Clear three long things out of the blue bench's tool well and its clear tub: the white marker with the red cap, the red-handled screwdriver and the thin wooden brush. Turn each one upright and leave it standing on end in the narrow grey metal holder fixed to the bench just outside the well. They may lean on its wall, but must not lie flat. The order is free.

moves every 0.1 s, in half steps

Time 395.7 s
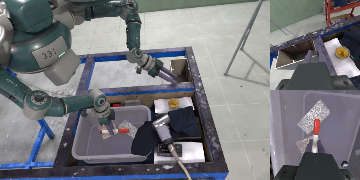C545 R449711395507600500497500400016e404626368 L529679440575566495479516404029e481608488

hold
hold
R501486501 L494488500
R501462501 L484468499
R501432501 L476452491497500506500
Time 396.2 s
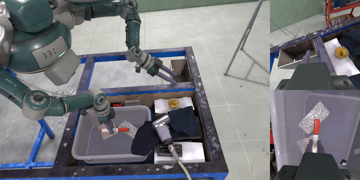C545 R449708395507600500497500400016e404624366 L528676440575566495479516404034e481606489

R503410500 L471448478490502516500
R508400500503496494500 L472454465486502526500
R517406500505488483500 L478466457484502531500
R525418499508484472500e478470454 L480478448482502533500
R533428501508482466500 L480484445481500534500
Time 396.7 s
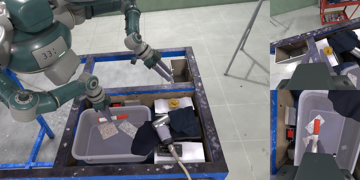C545 R453685395518598503504503400016e402613356 L521666431559579485476500403034e481601492

R541436500506482464500 L482486444482500536500
R551444499506480464500 L483486442484500537500
R559454499505482466500 L485486444485500536500
R566464497503482465500 L482484444485500536500
R566476497502484466500 L480484445487500537500
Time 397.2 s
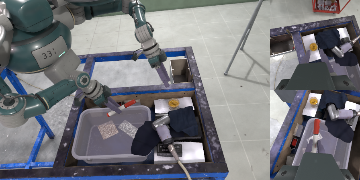C545 R464672395543590512519504402016e398610350 L518663418535590475479481404034e484599485

R561486497502486469500 L480484445487500537500e513490460
R558494497502490474500 L479484444488498538500
R554500496501494484500 L476484447488498538500
R541500498500496492500 L468488450488498538500
R521500498 L458494457490500537500
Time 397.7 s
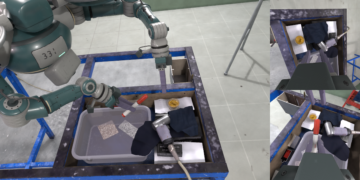C545 R480670394559578519529500404016e399612352 L511658403502593464490464407034e486598475

R504500498500500497500 L448498467494500533500
L441502477495500526500
L440506487496500518500
L446510493
L457510495
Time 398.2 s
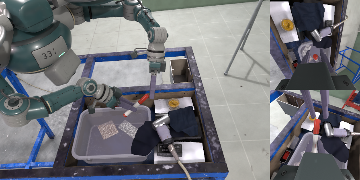C545 R480670394560577519529500404016e399612352 L497659397483590460498459409034e486601472

L470506499
L483504500
L492502500
hold
hold
